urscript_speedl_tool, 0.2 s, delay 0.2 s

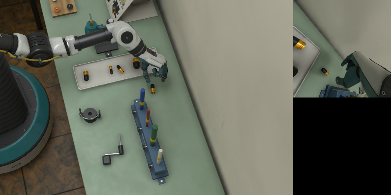R 96 1624 833, 6 84 -54, 100 -3 7, 24, tips 15 20 124, 15 74 125, 6 44 74, -10 41 66, -21 39 59. Base. Camera 1708, 3 91 42, 100 -4 0

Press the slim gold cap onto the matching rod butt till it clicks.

speedl(in_tool([0.021, -0.009, 0.028, 0.06, 0.02, 0.01]), a=5)
rq_move(191)
set_thumb([0.000, 0.000, 0.000])
set_index([0.000, 0.000, 0.000])
set_middle([0.000, 0.000, 0.000])
set_ring([0.000, 0.000, 0.000])
set_little([0.000, 0.000, 0.000])
set_base([0.000, 0.000, 0.00])
